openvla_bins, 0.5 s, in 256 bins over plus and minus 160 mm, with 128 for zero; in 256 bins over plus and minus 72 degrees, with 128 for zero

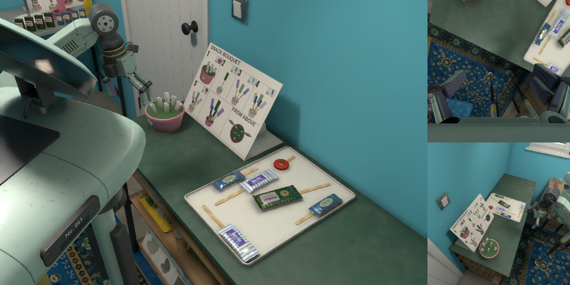R -246 -131 1175, 15 75 64, 87 20 -45, 120. Base. Camera 923, 0 -79 -61

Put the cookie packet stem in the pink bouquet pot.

128 128 128 128 128 128 255 123 94 135
